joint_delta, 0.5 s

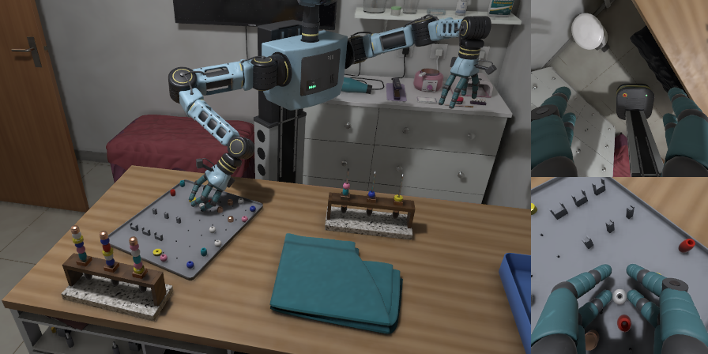R joints 88 115 -116 124 -140 91 38, 207 -604 881, -22 -62 -75, -94 33 0, 16, tips 19 -17 131, 19 16 131, -19 17 131, -19 -17 131. L joints 113 27 -96 63 -73 103 -54, 562 184 1140, 0 0 -100, 0 -100 0, 112, tips 19 66 131, 19 -66 131, -19 -66 131, -19 66 131. Torso joints 695. Base. Camera 1225 -1138 1657, -67 53 -52, 62 78 0

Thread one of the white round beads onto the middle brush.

R503511525515510521483484t500510500i500489500m500499500r500500500 L500500500501500500500500 B500500500
